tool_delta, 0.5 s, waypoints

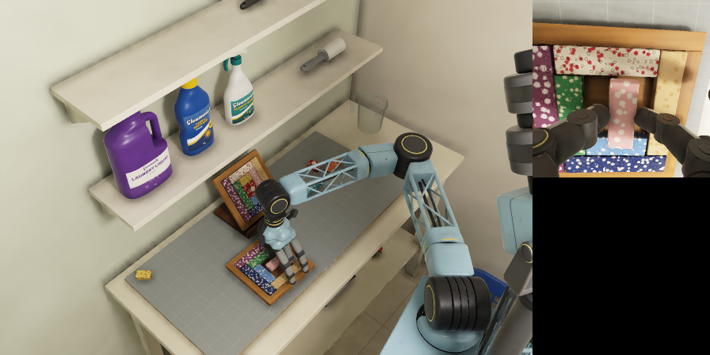R 0 1425 1045, 4 100 -4, 70 -5 -71, 23, tips 0 -23 176, 30 95 176, 0 23 178, -30 95 176. Base. Camera 1494, -2 71 70, 100 3 0

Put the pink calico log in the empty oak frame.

R500496507501500498485t500511496i500501500m500484494r500500500 B500500500
